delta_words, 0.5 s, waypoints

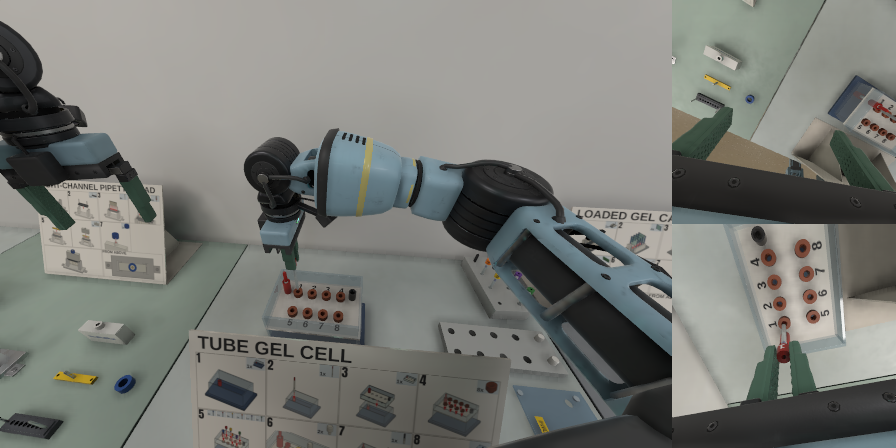R -92 343 330, 1 100 1, -12 1 -99, 14. L -367 205 292, 0 100 0, 99 0 17, 110. Base. Camera 1406, 0 60 80, 100 0 0

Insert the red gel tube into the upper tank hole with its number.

R left 1 down 32 near 1 close 14 L left 1 B500500500
